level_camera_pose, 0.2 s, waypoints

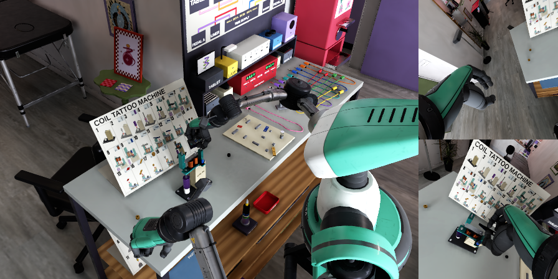R -47 863 979, -11 99 -13, -76 0 65, 1, tips 17 35 106, 19 57 107, 6 44 66, -10 42 58, -21 41 53. L -124 753 495, 0 100 0, 93 0 -38, 21, tips 15 -29 124, 24 -65 125, 6 -65 126, -10 -40 66, -21 -40 59. Base. Camera 1950, 0 65 76, 100 0 0
R488716495489599487424500565001t500500500i500500500m500500500r500500500l500500500 L469688374500600500593500462021t500500500i500500500m500500500r500500500l500500500 B500500500

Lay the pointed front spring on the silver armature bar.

R485718490488598485420499560000t500503499i501497498 L469688374500600500593500462022
